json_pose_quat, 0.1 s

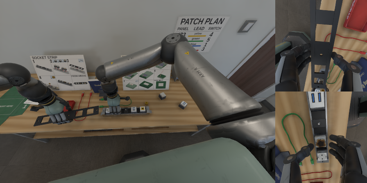R 473 58 864, 0 0 -100, -99 17 0, 42, tips 0 -29 144, 23 31 146, 0 30 146, -23 30 146. L 451 338 920, 0 0 -100, 100 1 0, 53, tips 0 36 145, 23 -35 147, 0 -34 147, -23 -34 147. Base. Head -12 50. Camera 130 -14 1427, 62 -14 -77, -21 -98 0
{"right": {"position": [0.473, 0.058, 0.864], "rotation": [0.003, 0.644, -0.765, -0.001], "gripper": 0.042, "thumb": [0.000, -0.029, 0.144], "index": [0.023, 0.031, 0.146], "middle": [0.000, 0.030, 0.146], "ring": [-0.023, 0.030, 0.146]}, "left": {"position": [0.451, 0.338, 0.920], "rotation": [0.001, 0.705, 0.709, -0.002], "gripper": 0.053, "thumb": [0.000, 0.036, 0.145], "index": [0.023, -0.035, 0.147], "middle": [0.000, -0.034, 0.147], "ring": [-0.023, -0.034, 0.147]}, "base": [0.000, 0.000, 0.000], "head": [-0.210, 0.874]}

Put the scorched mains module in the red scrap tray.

{"right": {"position": [0.473, 0.058, 0.846], "rotation": [0.002, 0.644, -0.765, -0.001], "gripper": 0.044, "thumb": [0.000, -0.033, 0.146], "index": [0.023, 0.031, 0.147], "middle": [0.000, 0.032, 0.147], "ring": [-0.023, 0.032, 0.147]}, "left": {"position": [0.451, 0.338, 0.921], "gripper": 0.038, "thumb": [0.000, 0.023, 0.143], "index": [0.023, -0.027, 0.146], "middle": [0.000, -0.027, 0.146], "ring": [-0.023, -0.027, 0.146]}}
